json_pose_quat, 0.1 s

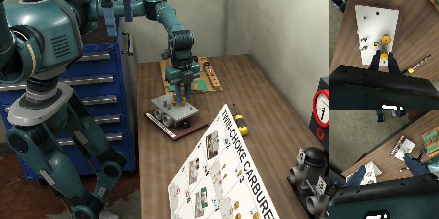R 390 -147 411, 0 0 -100, 0 100 0, 110. L 516 14 103, 0 1 -100, 75 66 1, 22. Base. Camera 738 -925 674, -25 80 -54, 96 26 -5
{"right": {"position": [0.390, -0.147, 0.411], "rotation": [0.000, 0.000, 1.000, 0.000], "gripper": 0.110}, "left": {"position": [0.516, 0.014, 0.103], "rotation": [0.003, -0.410, -0.912, -0.006], "gripper": 0.022}, "base": [0.000, 0.000, 0.000]}

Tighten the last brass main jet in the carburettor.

{"right": {"position": [0.390, -0.148, 0.411]}, "left": {"rotation": [0.004, -0.409, -0.912, -0.006], "gripper": 0.016}}
